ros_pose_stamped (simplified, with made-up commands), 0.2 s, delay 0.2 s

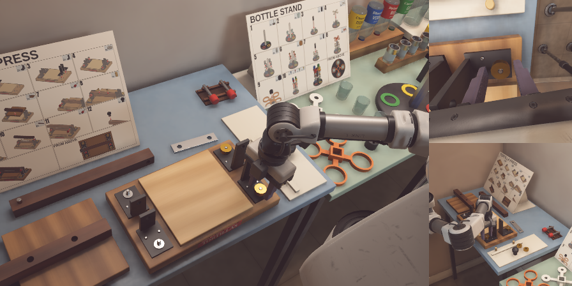R 550 -80 858, 0 0 -100, -98 -19 0, 42. Base. Camera 145 398 1666, 53 -41 -74, -50 -86 12
pose: {position: {x: 0.5496, y: -0.0796, z: 0.8583}, orientation: {x: -0.772, y: 0.636, z: -0.001, w: 0.001}}
gripper: {position: 0.0420}
base: {forward: 0.0000, left: 0.0000, turn_left: 0.000}

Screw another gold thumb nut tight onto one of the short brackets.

pose: {position: {x: 0.5535, y: -0.0931, z: 0.9161}, orientation: {x: -0.804, y: 0.595, z: -0.002, w: 0.001}}
